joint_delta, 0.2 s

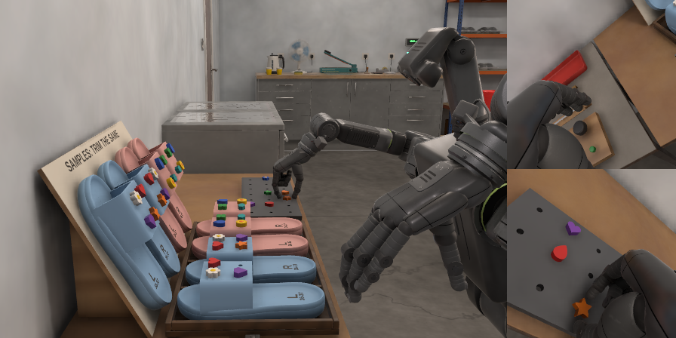R joints 127 109 -97 122 80 -68 18, 407 -479 15, 0 1 -100, 100 -6 0, 15, tips 15 25 125, 15 68 125, 7 43 74, -10 40 66, -22 39 60. L joints 137 97 -69 123 98 -101 27, 357 418 186, 0 0 -100, -100 0 0, 96, tips 15 12 123, 21 -106 124, 4 -106 125, -13 -107 122, -28 -104 102. Torso joints 107. Base. Camera 530 908 432, -2 -97 -24, -100 2 0

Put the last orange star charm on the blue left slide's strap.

R500501499501499501501490t500506500i501489500m500500500l500500500 L500499501500500499500500 B500500500
